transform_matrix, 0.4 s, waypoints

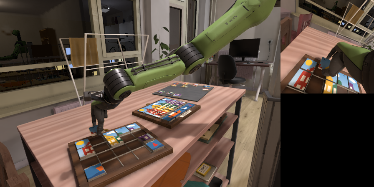R 397 -678 64, 10 -19 -98, -51 -85 11, 25, tips 14 19 124, 16 74 125, 7 45 63, -10 43 56. Base. Camera 753 -277 335, -82 -49 -29, -50 87 -5
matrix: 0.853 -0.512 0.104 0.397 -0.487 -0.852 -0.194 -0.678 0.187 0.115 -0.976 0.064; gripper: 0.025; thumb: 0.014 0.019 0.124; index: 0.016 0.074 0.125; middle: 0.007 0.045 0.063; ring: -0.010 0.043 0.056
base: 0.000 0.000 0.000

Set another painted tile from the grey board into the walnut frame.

matrix: 0.856 -0.500 0.134 0.407 -0.478 -0.863 -0.164 -0.671 0.197 0.076 -0.977 0.043; gripper: 0.010; thumb: 0.015 0.032 0.122; index: 0.016 0.061 0.123
base: 0.000 0.000 0.001
